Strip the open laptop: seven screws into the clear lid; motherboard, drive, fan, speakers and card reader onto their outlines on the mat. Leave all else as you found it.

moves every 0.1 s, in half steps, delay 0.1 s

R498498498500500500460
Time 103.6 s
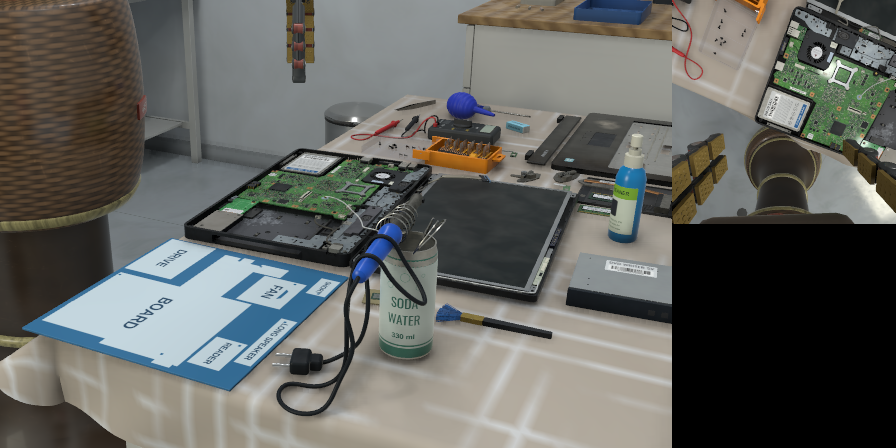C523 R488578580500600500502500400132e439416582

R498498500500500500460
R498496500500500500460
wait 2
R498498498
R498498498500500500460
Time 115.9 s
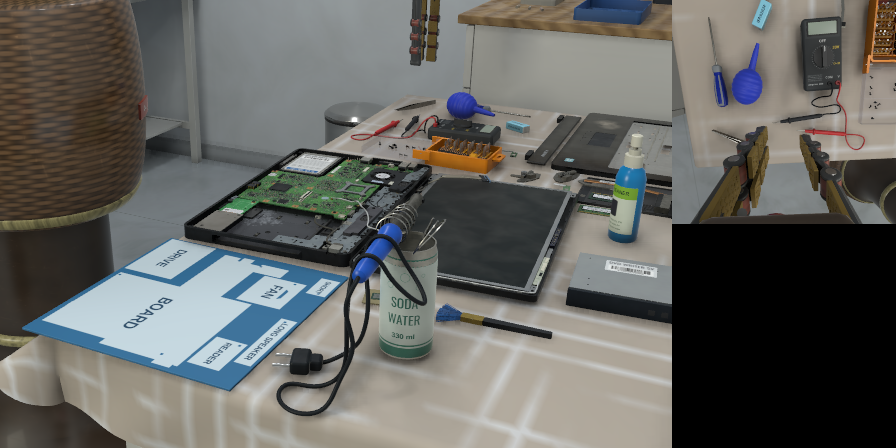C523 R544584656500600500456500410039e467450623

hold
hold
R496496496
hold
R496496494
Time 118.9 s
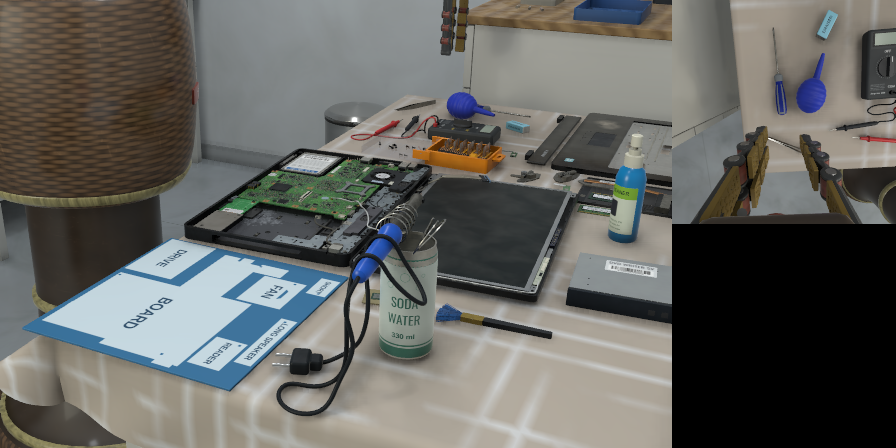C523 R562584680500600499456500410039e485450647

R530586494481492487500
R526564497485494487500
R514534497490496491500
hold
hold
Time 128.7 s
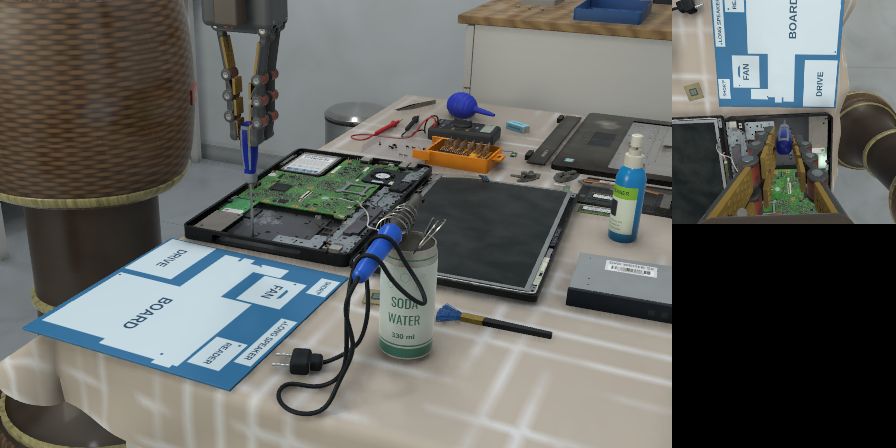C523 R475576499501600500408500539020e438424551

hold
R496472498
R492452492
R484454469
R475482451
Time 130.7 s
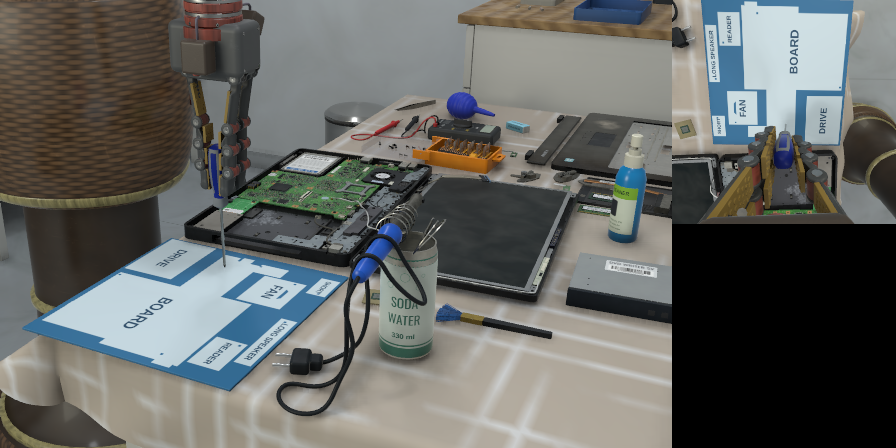C523 R468588483499600500408500539019e437436538

hold
R496510508502500500500
hold
hold
hold
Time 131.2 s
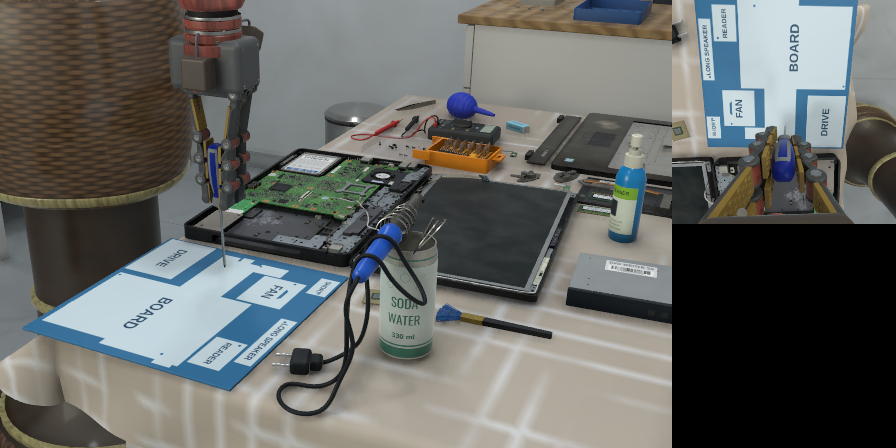C523 R467591483500600500408500539018e438438537

hold
R498504504500500500504
hold
hold
hold
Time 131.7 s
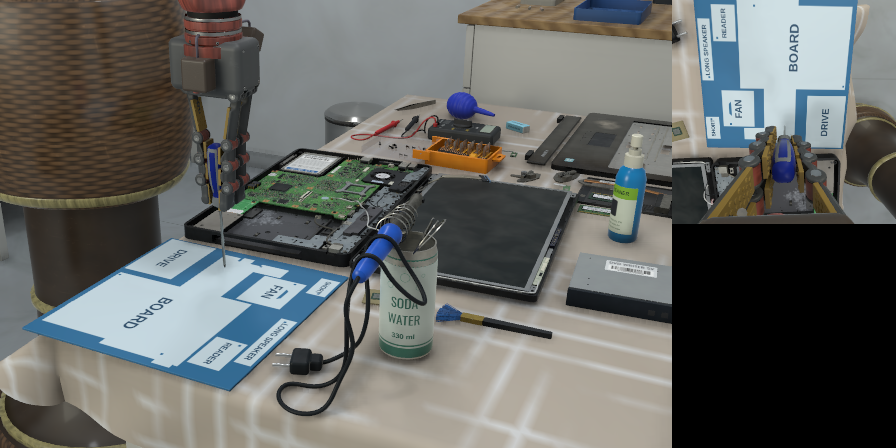C523 R467591483500600500408500539018e438438537

hold
hold
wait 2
R498512506
R498522506
R498532506
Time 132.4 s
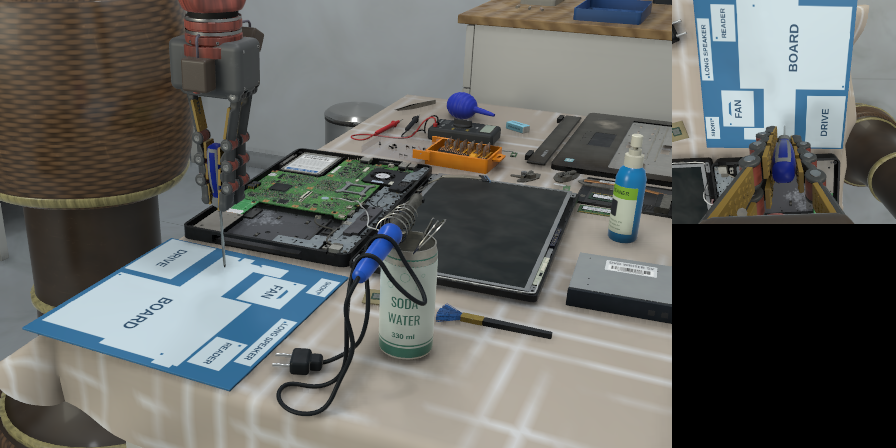C523 R467591483499600500408499539017e438438537

R496542508
R495546510
R495548512
R495548512
R495548512
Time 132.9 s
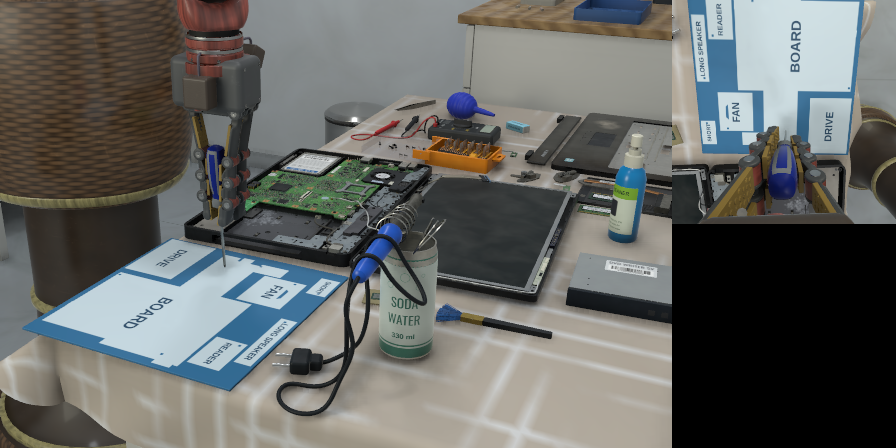C523 R468597483499600500408500539016e439442535

R495550512
R493548512
R493542512
R493538512
R495524510
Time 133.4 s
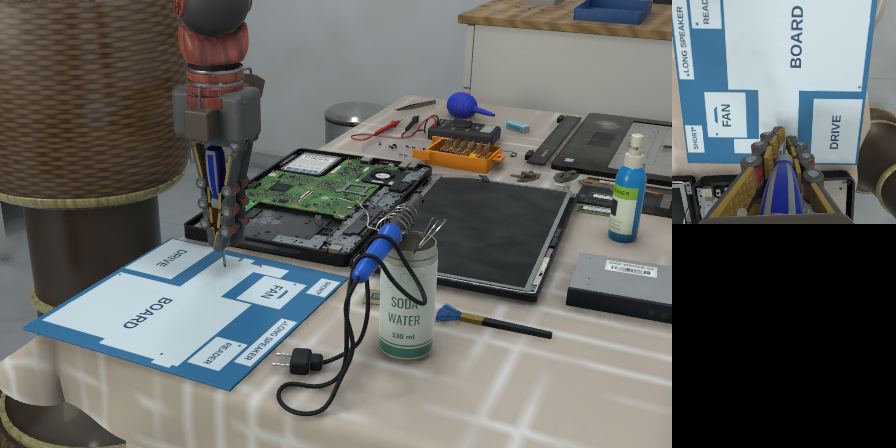C523 R467607483500600500408500539012e441449531

hold
hold
R496514508
R498508506502500500490
R498506506
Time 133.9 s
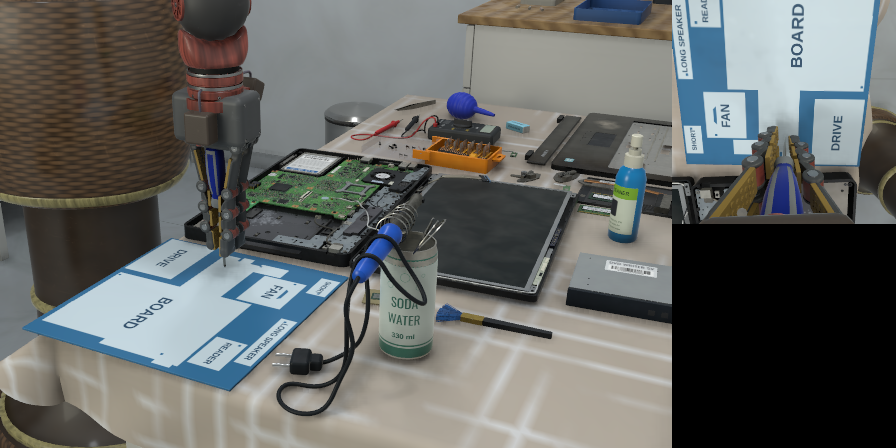C523 R467606483500600500408500538013e441449531

hold
R496506506
hold
hold
hold
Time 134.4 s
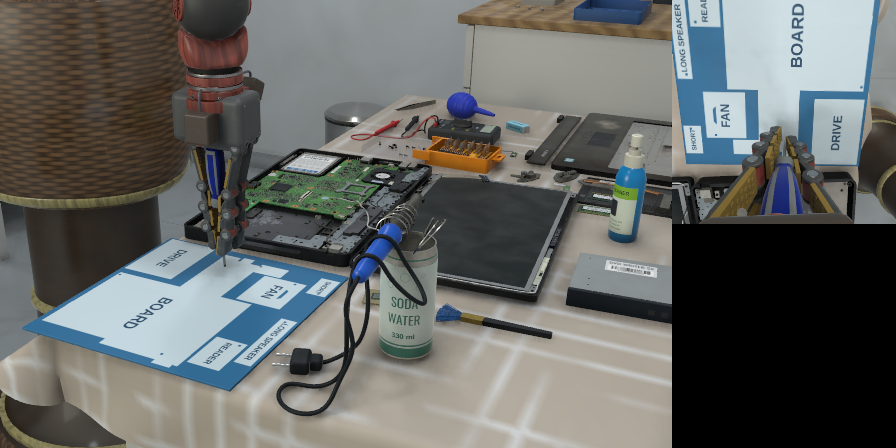C523 R467606483500600500408500538011e441448531

hold
hold
hold
R503472510500490500500
R509442517500474500500
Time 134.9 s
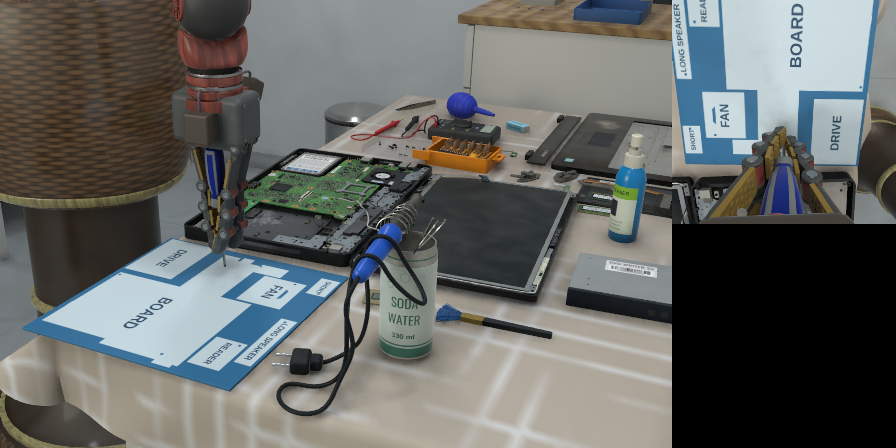C523 R467606484500600500408500538010e441448531

R524442531500438498500
R535470550500404498500
R541494560500382500500
R545496557500378500500
R545498559502378500500
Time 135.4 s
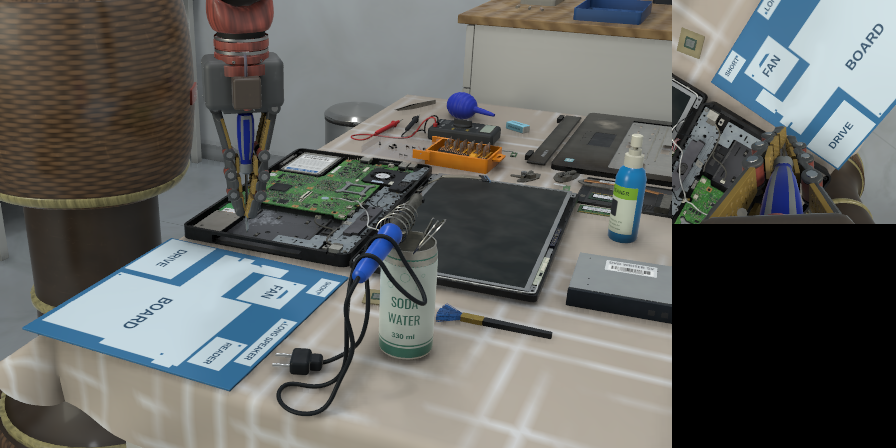C523 R475598494500600499405500468010e444441539

R545498559502380498500
R543496558502380498500
R543496558502380498500
R543496558500378498500
R545496559500378498500
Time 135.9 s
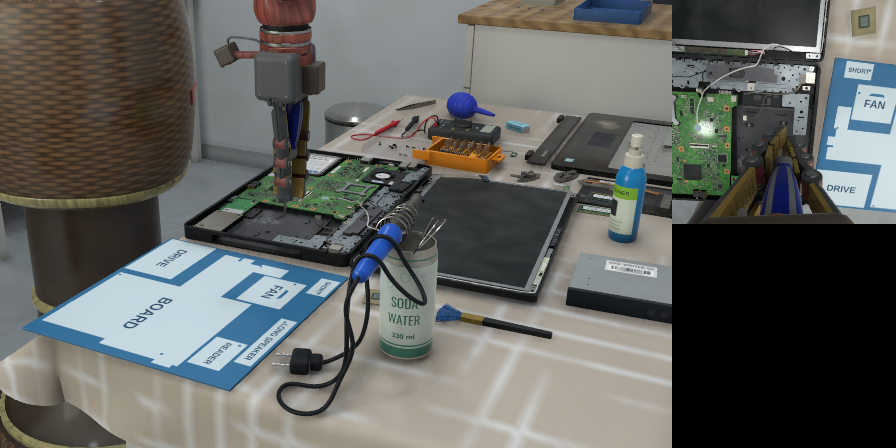C523 R487599508500600500481500402010e451440547

R545496557500378498500
R545496555502380500500
R539498552502388500500
R536500546500402498500
R522510533500434498500
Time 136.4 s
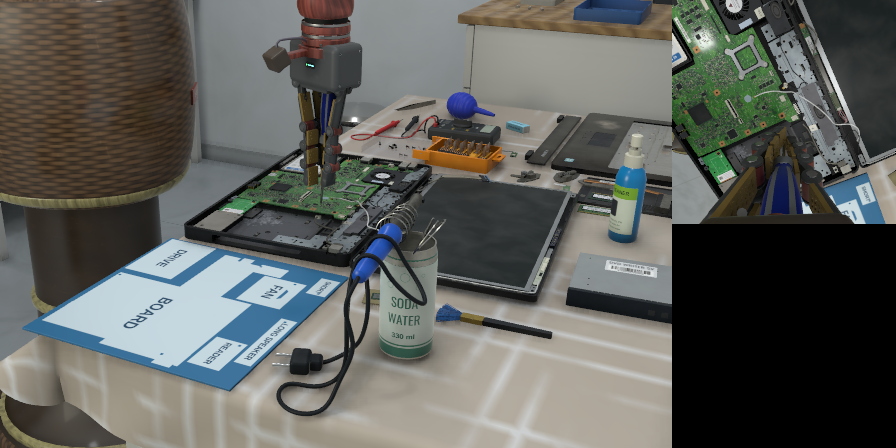C523 R500599522499600500579500439010e460439556

R511520519500466498500
R502518506502488500500
hold
hold
hold
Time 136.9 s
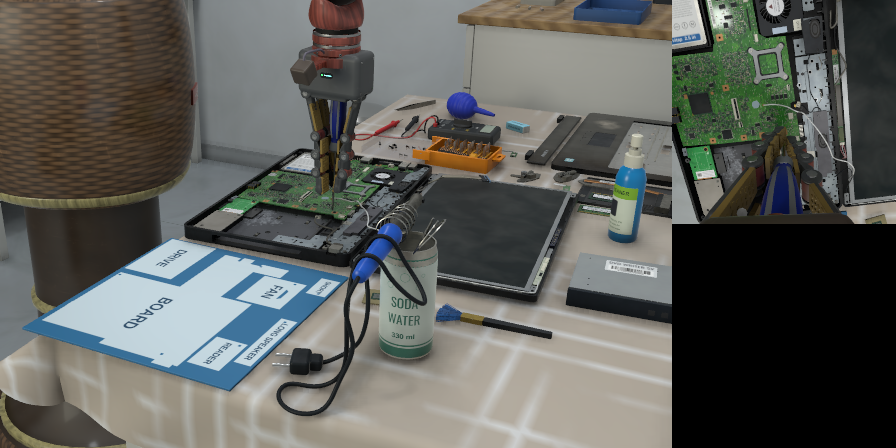C523 R502602524499600501588501452010e462442556

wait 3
R498496502
hold
hold
R500496502498542498500
R502496502498586498500
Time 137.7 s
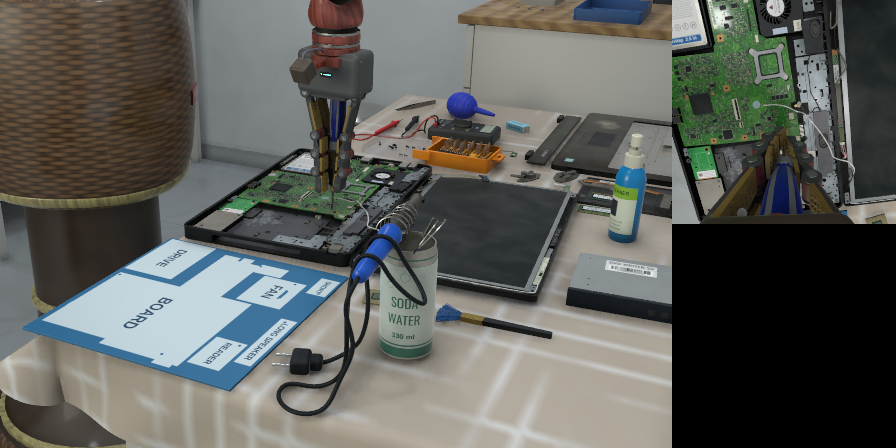C523 R502602524499600500588501452010e462442557

R500496502500610500500
R498496502500612500500
R498496502500612500500
R498496502500612500500
R498496502500612500500
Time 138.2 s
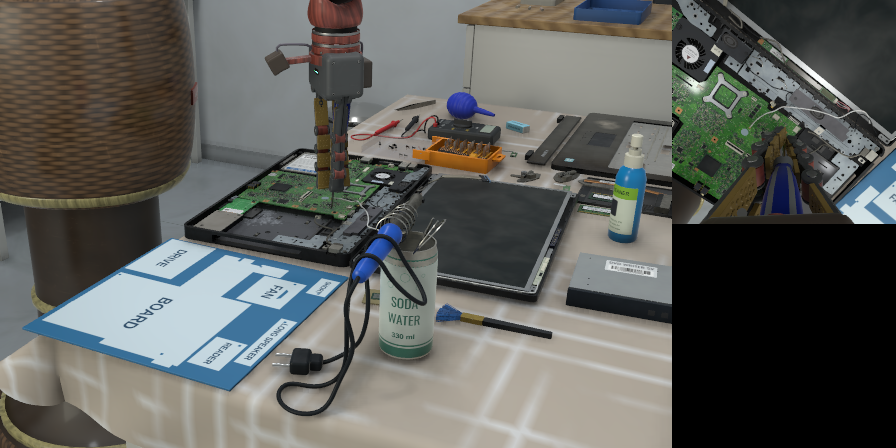C523 R502602525500600500520500402010e462442557

R498496502500606500500
R498496502500568500500
R498496502500528500500
hold
hold
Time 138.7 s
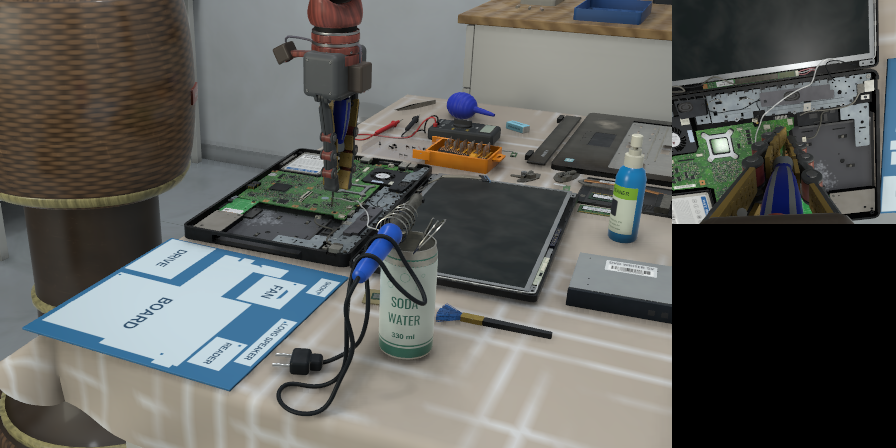C523 R502602525500600500452500412010e462442557

R498496498500544500500
R500496496500588500500
R498498498500610500500
R496498502500610500500
R494496504500612500500
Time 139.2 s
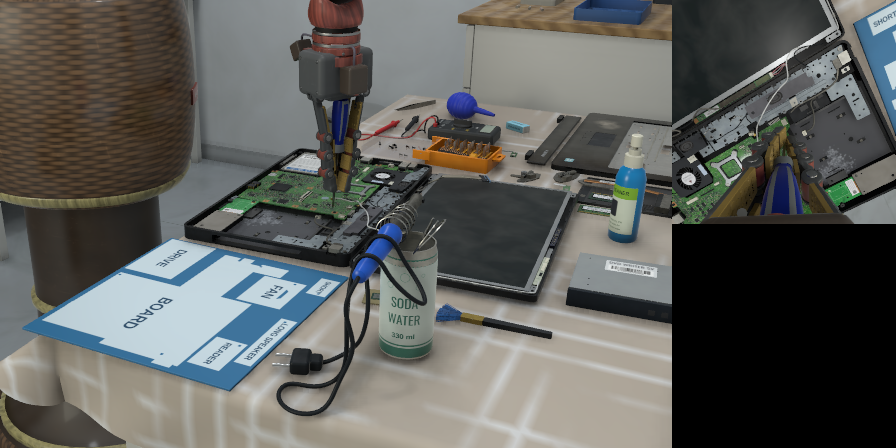C523 R502602524500600500417500444010e462442556

R496494502498612500500
R496496502500612500500
R498498504500606500500
R498496502500570500500
R498496502
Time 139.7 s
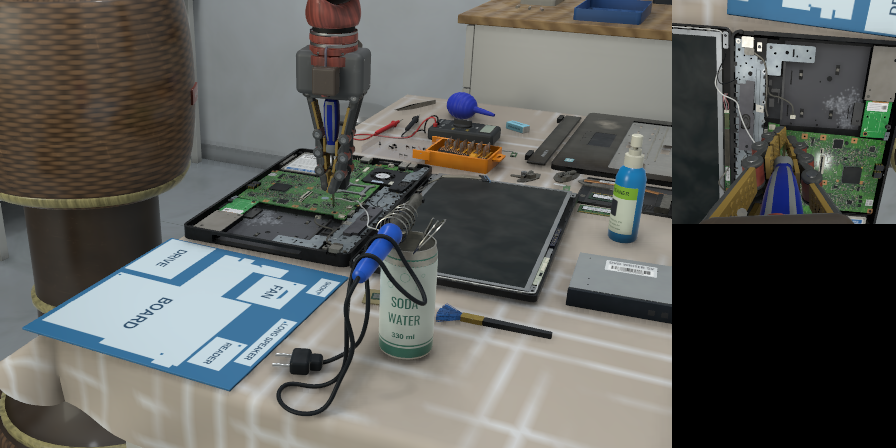C523 R501602524500600500407500537010e462442557

R498496502500504500500
hold
hold
R500500500
R500502498500502500500
R500504498
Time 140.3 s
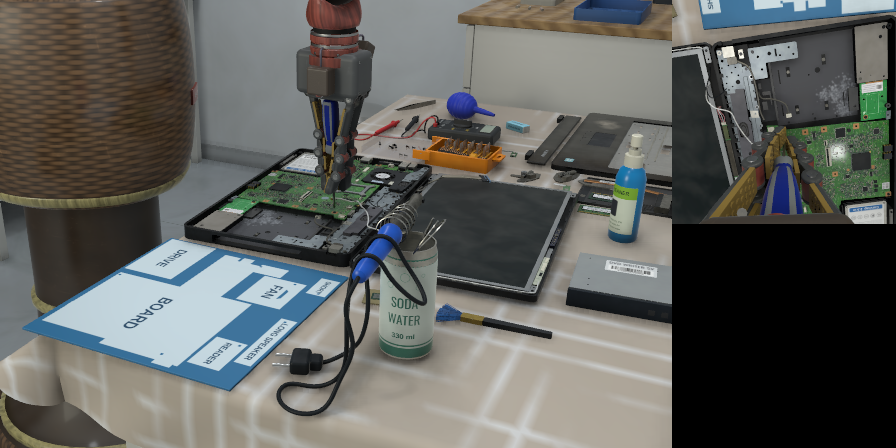C523 R502603524500600500412500548010e462442556

hold
R498500502
hold
hold
hold
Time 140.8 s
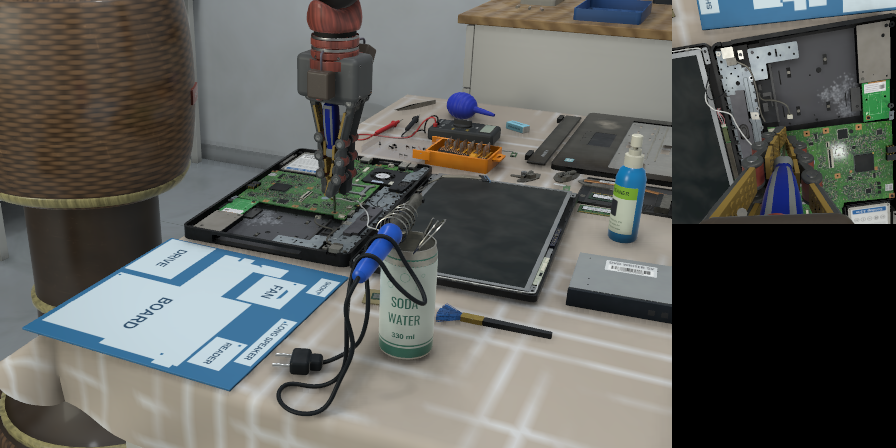C523 R502604524500600500413500549010e463443556

R496504502
R494508504500492500500
R496510504500454500500
R496510504498418502500
R496510504500432502500
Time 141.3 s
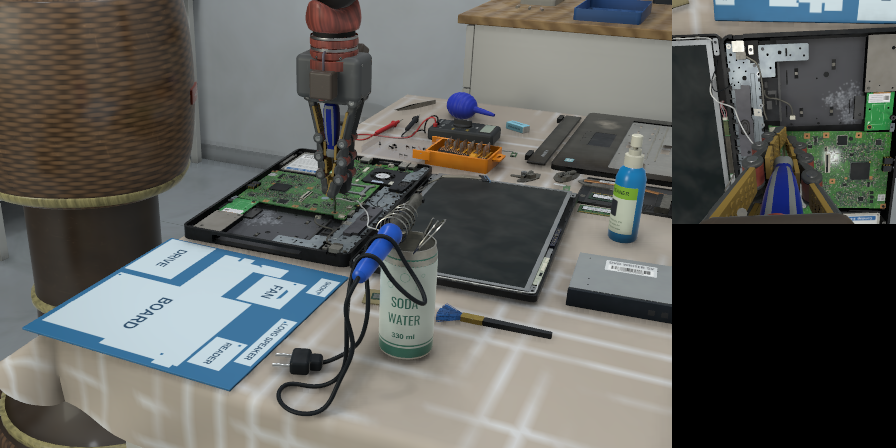C523 R502604524501600500403501522010e463443556

R496510504500468502500
hold
hold
R494510504500500500500
R494506502
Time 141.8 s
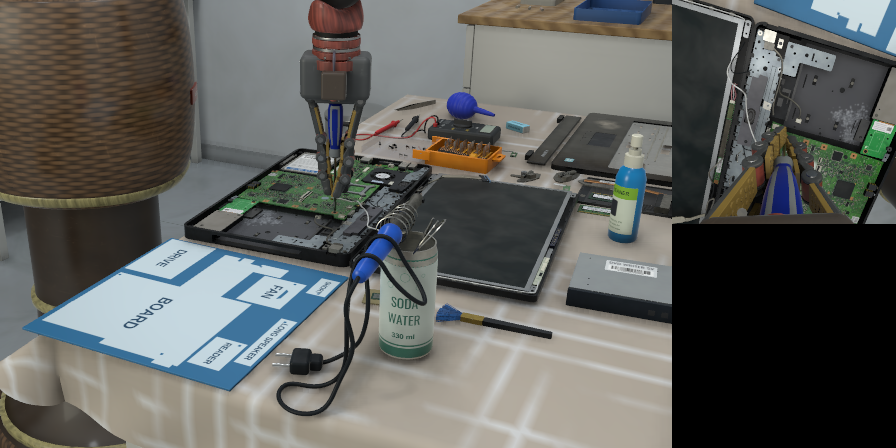C523 R502604524500600500400500508010e463443556

R496498502
R496492500500518502500
R496492502498560502500
R496492502498582500500
R496496504500556500500
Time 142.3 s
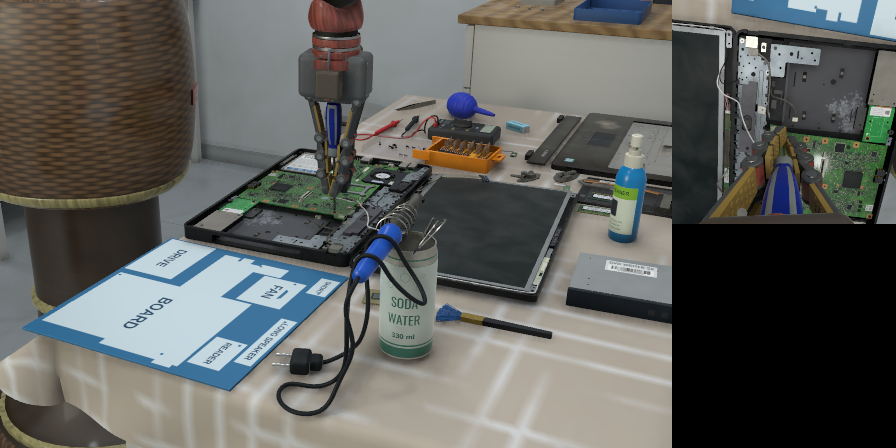C523 R502603524500600500409500540010e462443556

R498500502
hold
R498500502
hold
hold
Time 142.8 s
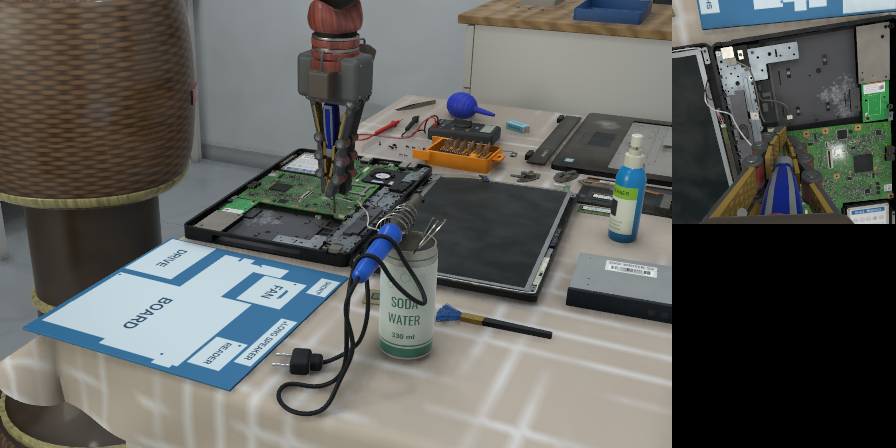C523 R502604524500600500412500548010e463443556

R498500502
R496504502
R496508504500494500500
R498510504500454500500
R500510502500418500500
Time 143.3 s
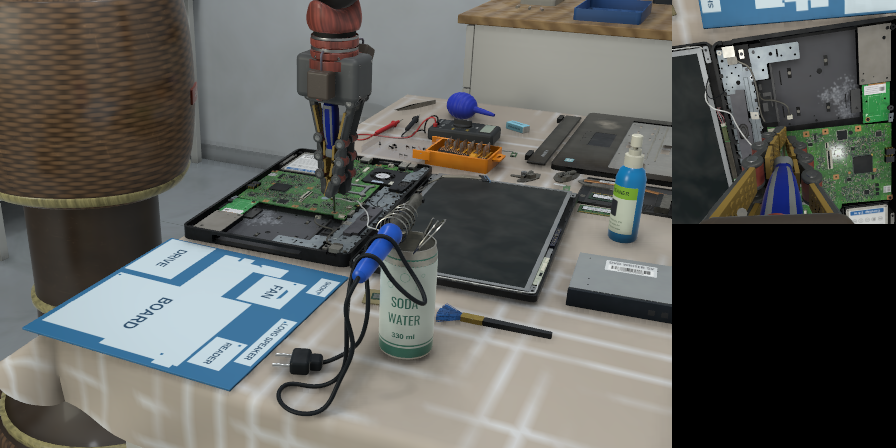C523 R502604524500600500408500538010e463443556

R498510502500432500500
R498510504500468500500
R496510504
hold
hold
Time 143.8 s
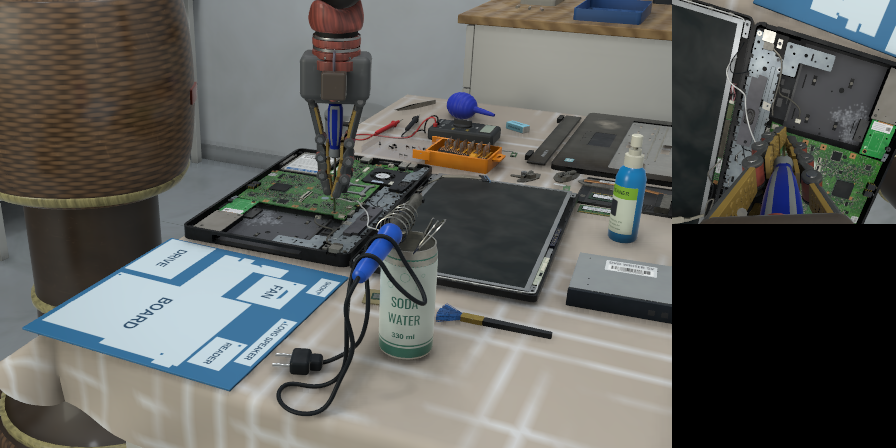C523 R502604524500600500400500508010e463443556

R496504502
R498500502500494500500
R500500502500458500500
R500498502498416498500
R502498504498392498500
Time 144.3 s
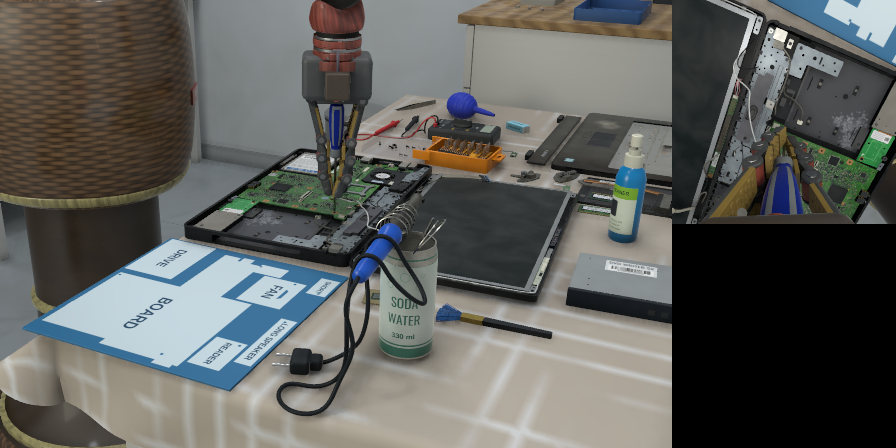C523 R502604524499600500400499490010e463443556

R502498504500388498500
R502498504500388500500
R500498504500388500500
R500498504500386500500
R500498504500386500500
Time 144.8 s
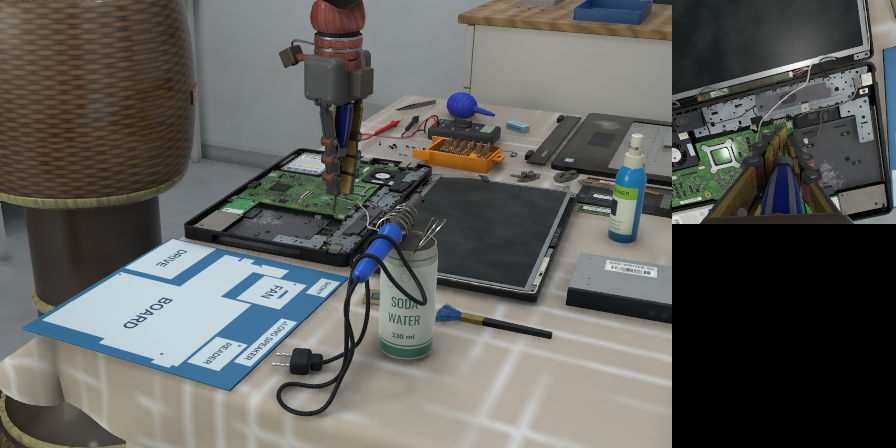C523 R503604524500600500461500408010e463443557

R500498506500388500500
R498498506500388500500
R498498506500388500500
R498498506500388500500
R496498504500388500500
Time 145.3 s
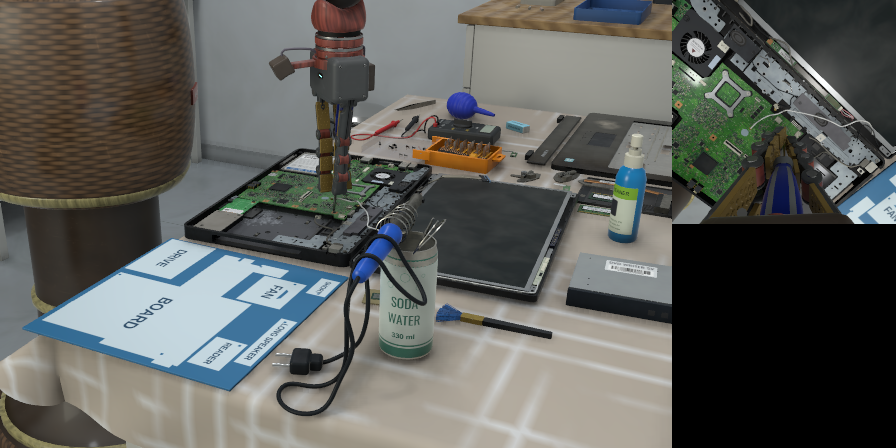C523 R503604525500600500555500416010e463443557

R496498504500388500500
R496498504500388500500
R496498502500388498500
R494498502500388498500
R494498502500396500500
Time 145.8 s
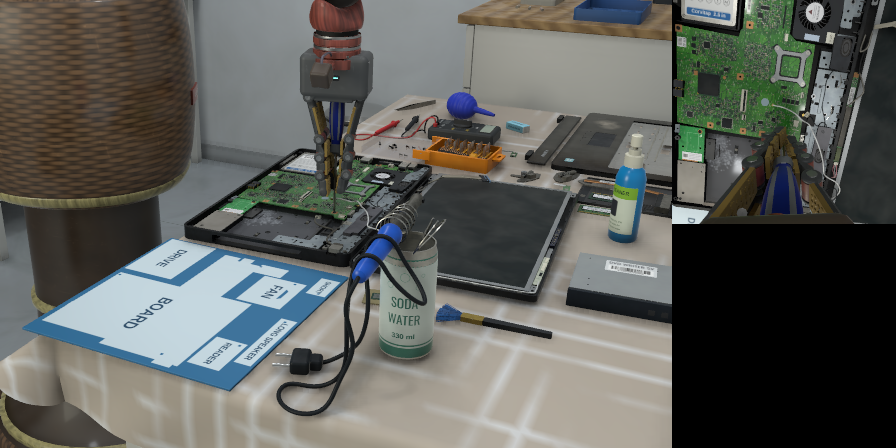C523 R502604526500600500599500489010e463443557

R496498502500432500500
R498498502500472500500
hold
R498498502500500500500
hold
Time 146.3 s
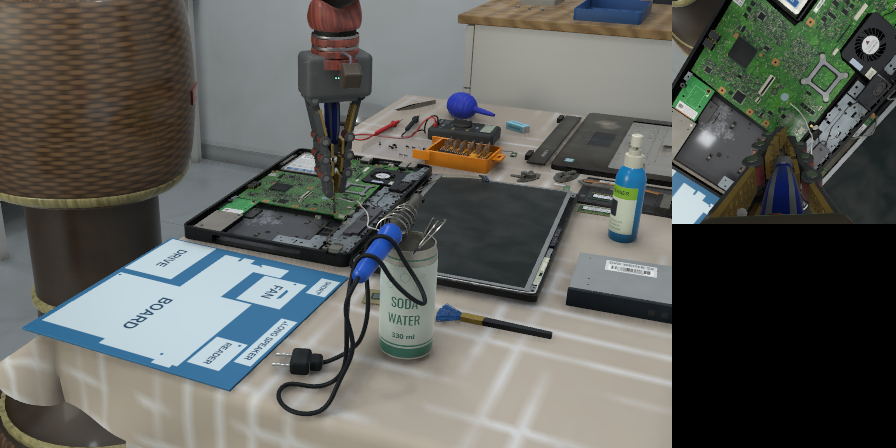C523 R502604526500600500596500529010e463442557

hold
R498496502
R498494502500506500500
R500492502500542500500
R502492500500582500500
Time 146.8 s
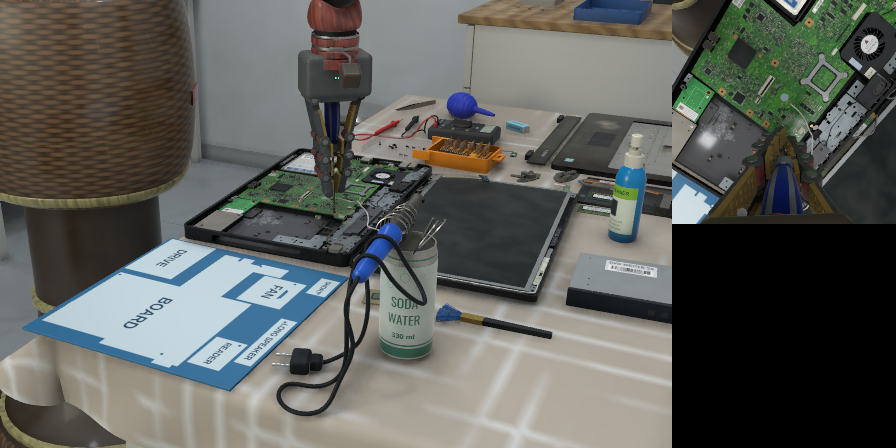C523 R502603526500600500597500525010e463442557

R502494500500606500500
R502498500500610500500
R502498500500610500500
R502496500498610500500
R502494498498610500500
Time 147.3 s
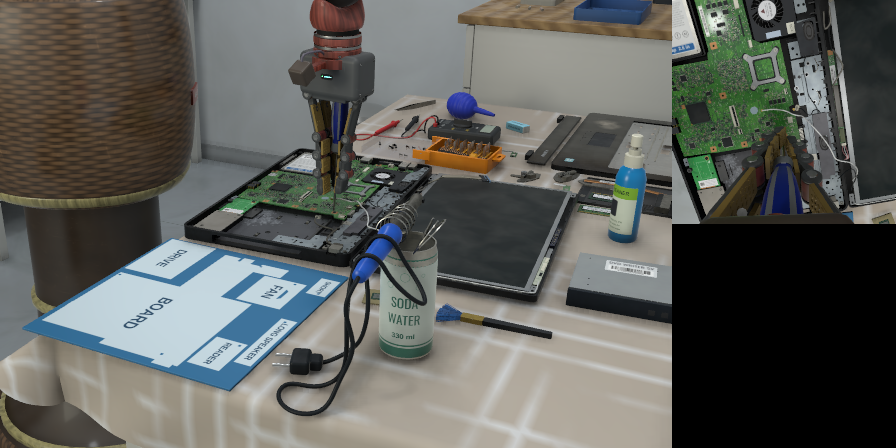C523 R503603525500600500579500439010e463443557

R500496498500610500500
R500496498500610500500
R500496498500612500500
R500496498500612500500
R498496498500610500500
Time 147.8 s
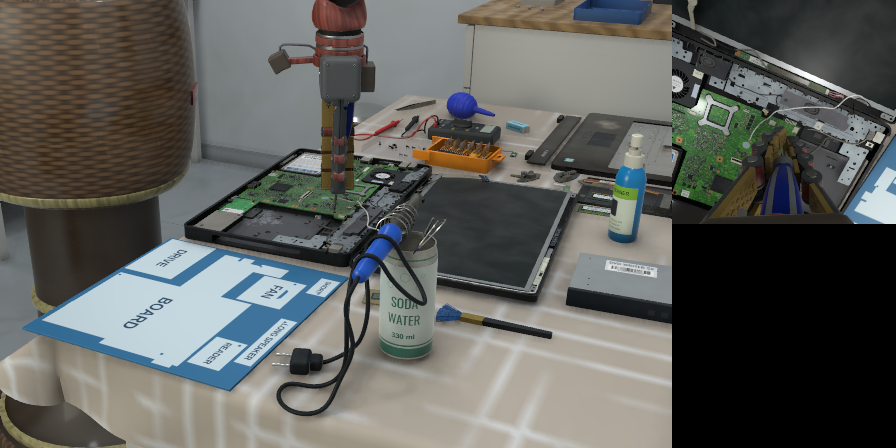C523 R503603525500600500494500400010e463443557

R496496498500610500500
R496496498498610500500
R494496500498610500500
R494496502500610500500
R494496500500612500500
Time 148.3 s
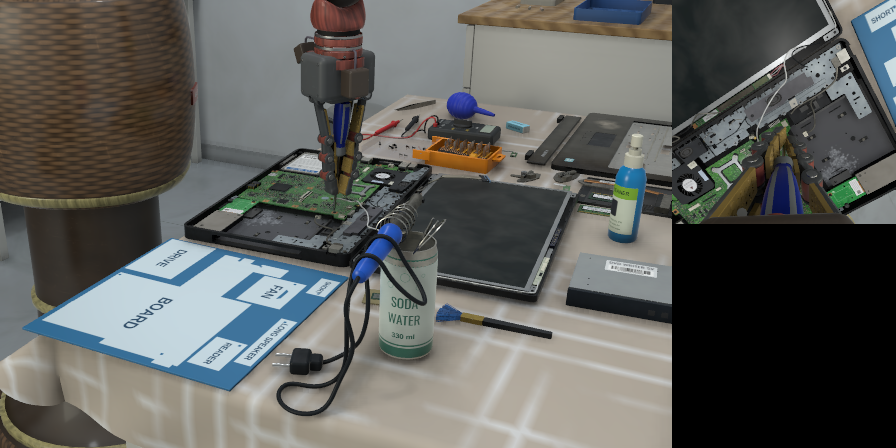C523 R503603524500600500415500448010e463443557

R496496500500612500500
R496496502500610500500
R494496504500610500500
R494496504498610500500
R494496504498610500500
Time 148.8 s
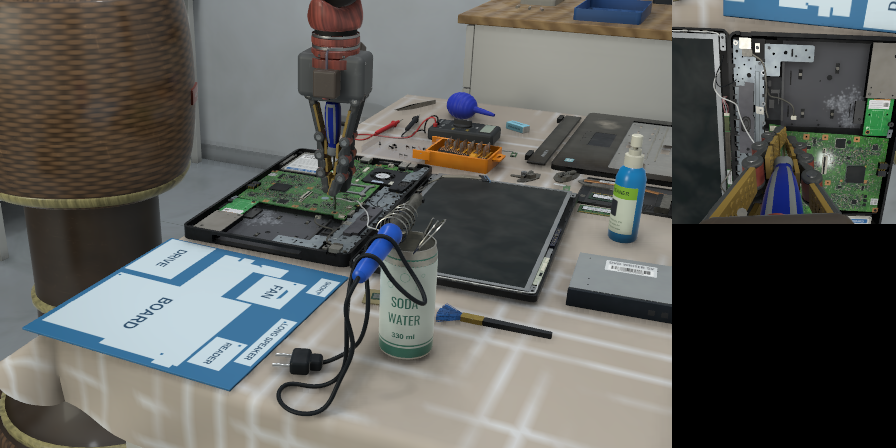C523 R502603524500600500413500549010e462442556

R496496504500610500500
R496498504500610500500
R498498504500610500500
R498498506498604500500
R498498504500568500500
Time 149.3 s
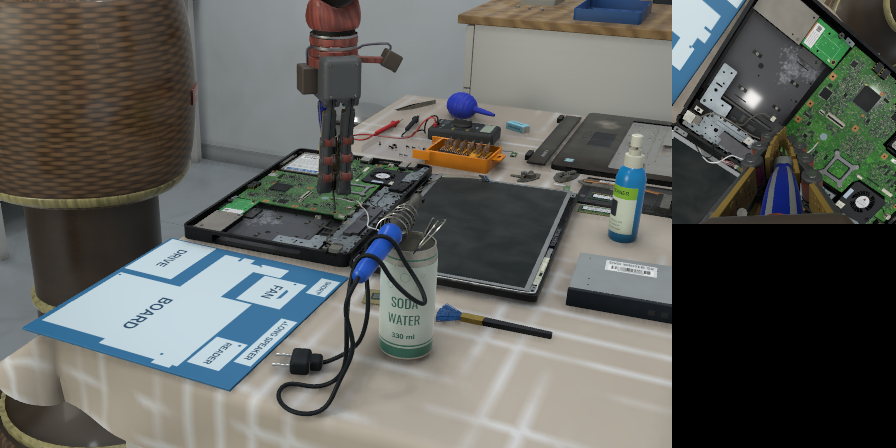C523 R501603524500600500489500599010e462442557

R498500504500528500500
R498500502
R498500502500492500500
R498498500500454500500
R498498498500410500500
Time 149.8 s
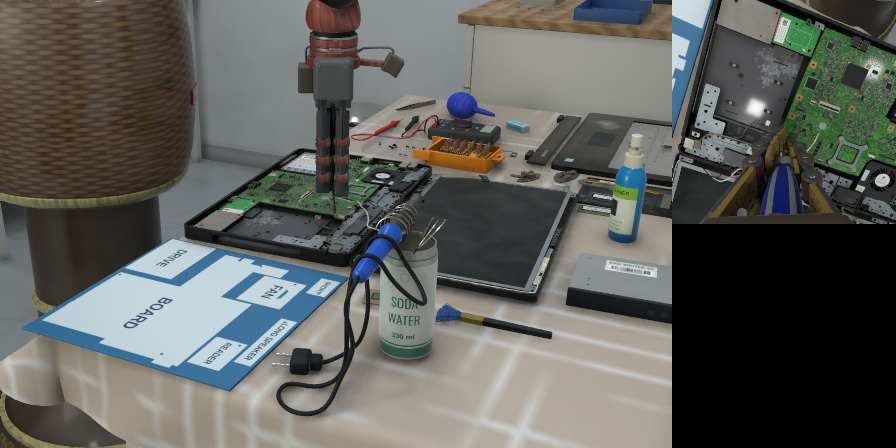C523 R501604525500600500497500600010e462443557

R498498498500386500500
R500498498500382500500
R500498500500380500500
R500498500500380500500
R502498500500380500500
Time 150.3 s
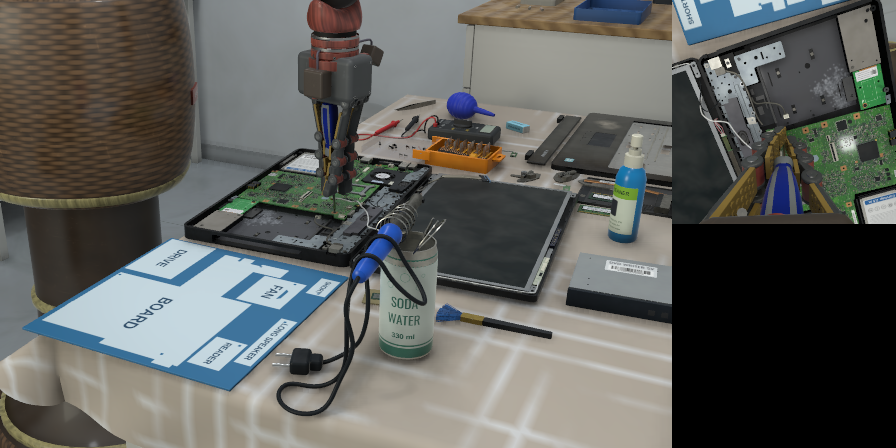C523 R502604524500600500415500553010e462443556

R502498500500380500500
R502498502502380500500
R502498502502380500500
R502498504500380500500
R502498504500380498500
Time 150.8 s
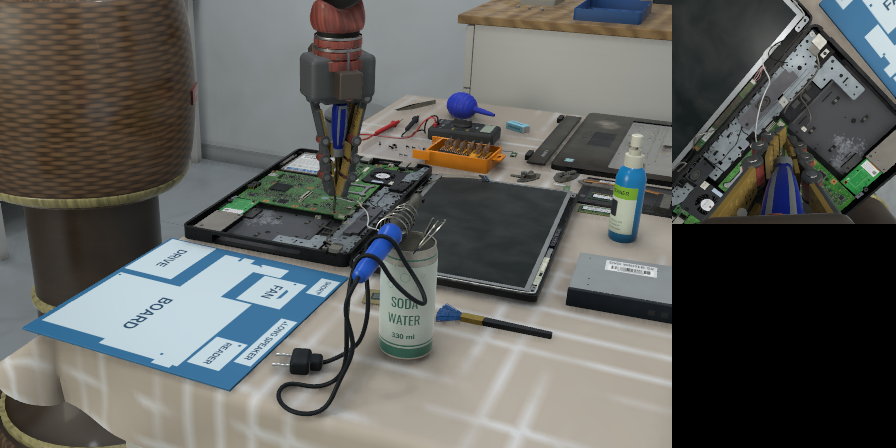C523 R502604524499600500412500453010e463443556

R500498506500380498500
R500498506500380500500
R500498506500380500500
R500498506500380500500
R498498506500380500500
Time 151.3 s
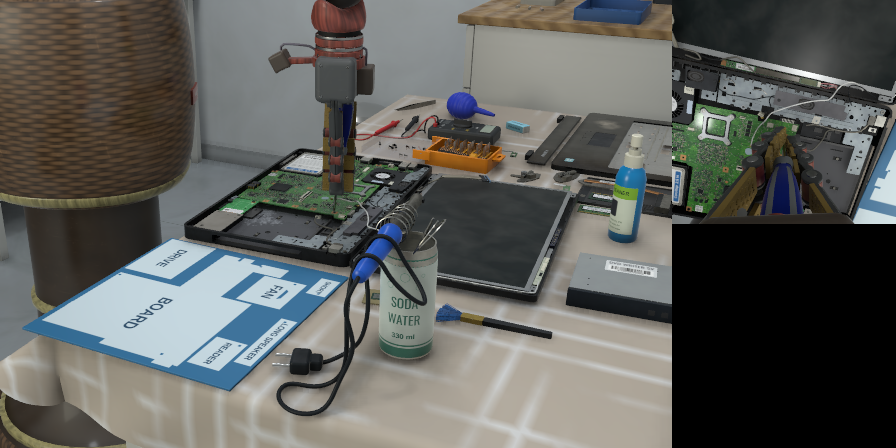C523 R503604525500600500507500400010e463443557

R496498506500380500500
R496498504500380500500
R496498504500380500500
R496498504500380500500
R494498504500380500500
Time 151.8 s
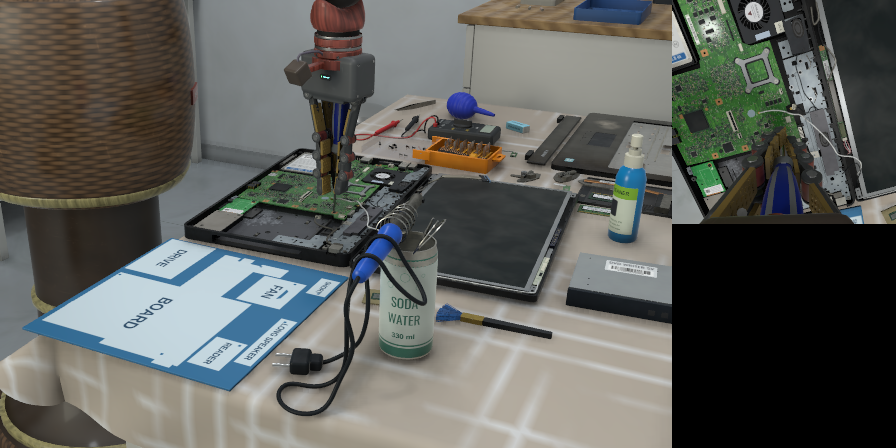C523 R502604525500600500585500447010e463443557

R494498502500380500500
R494498502500388500500
R496498502500428500500
R498498502500470500500
hold
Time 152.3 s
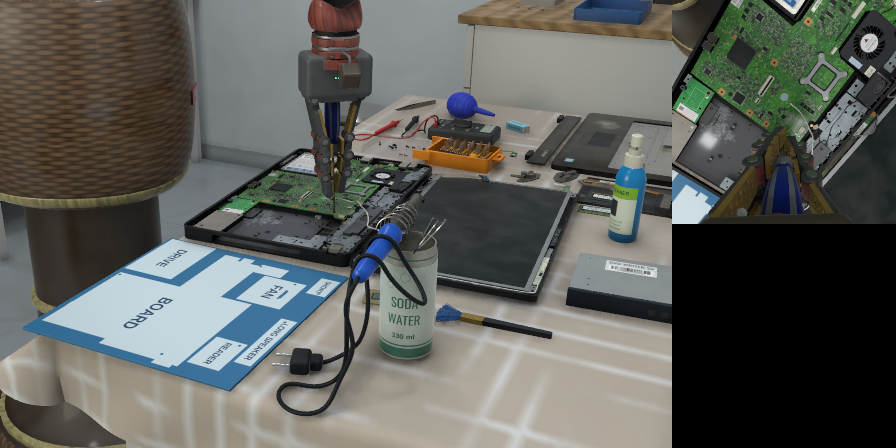C523 R502604526500600499596500528010e463443557

hold
R500496502
R500492502500508498500
R500492502500548498500
R500494500500590500500
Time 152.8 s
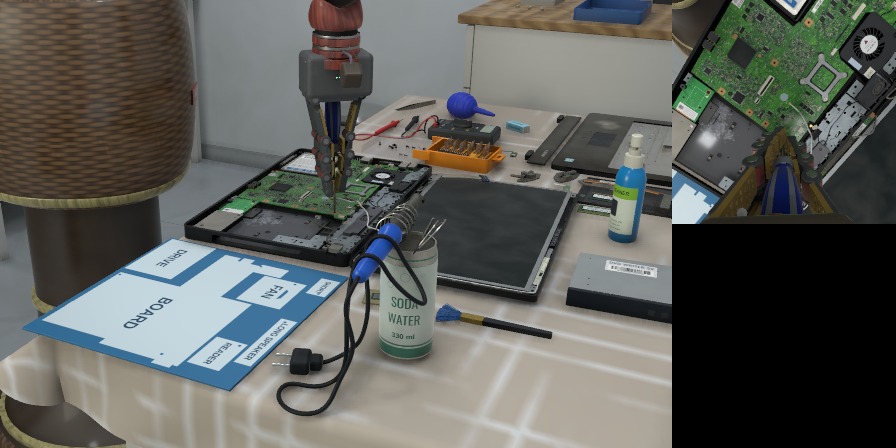C523 R502603526500600500598500518010e462442558

R502496502500614500500
R504496500500618500500
R502496500500620500500
R502496498500620500500
R500496498500620500500
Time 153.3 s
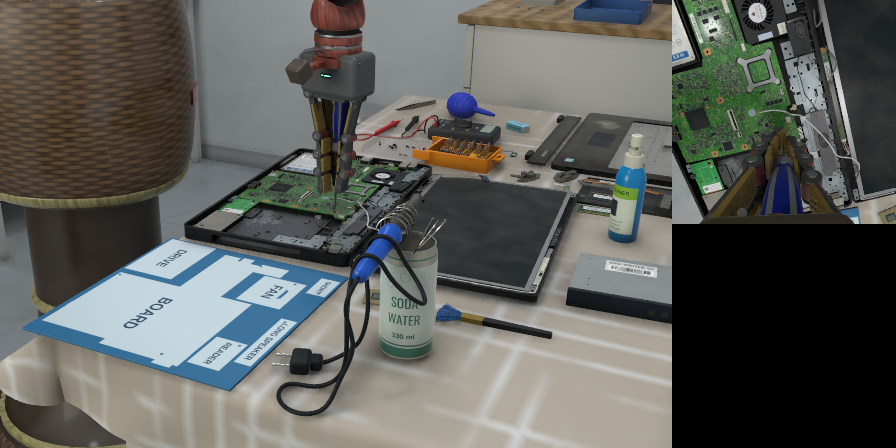C523 R503603525500600500566500425010e463443557

R500496498500620500500
R498496498500620500500
R498496498498620500500
R498496498500620500500
R498496498500620500500
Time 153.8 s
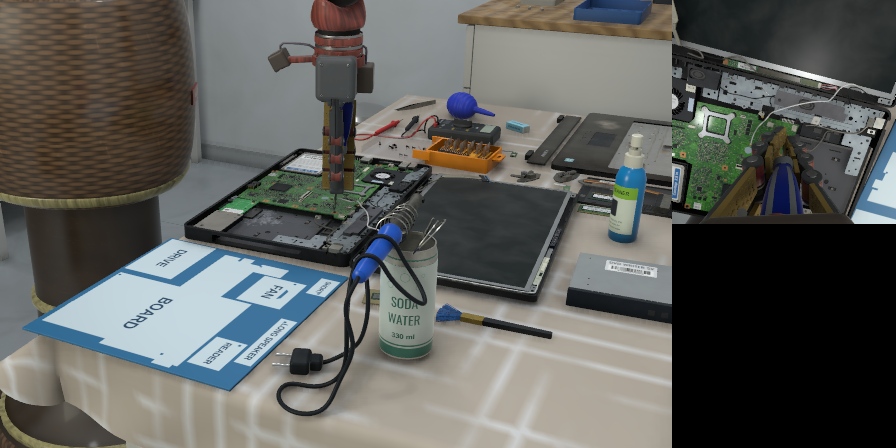C523 R503603524500600500478500402010e463443557

R496496498500620500500
R496496500500618500500
R494496500500620500500
R494496500500620500500
R494496500500620500500
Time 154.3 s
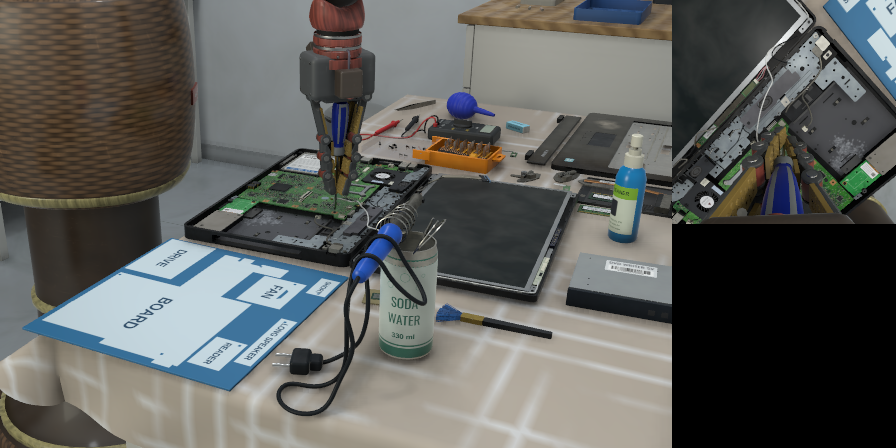C523 R502603524500600500405500470010e462443557

R494496502500620500500
R494496504500620502500
R494496504498620502500
R496496504498620500500
R496496504498620500500
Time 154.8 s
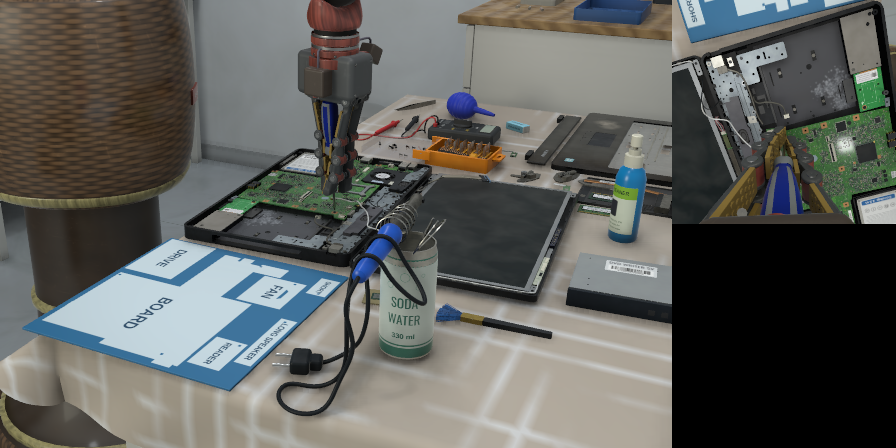C523 R501603524500600500426500567010e462443556

R496498506500620500500
R498498506500612500500
R498500504500572500500
R498498502500530500500
R498500502
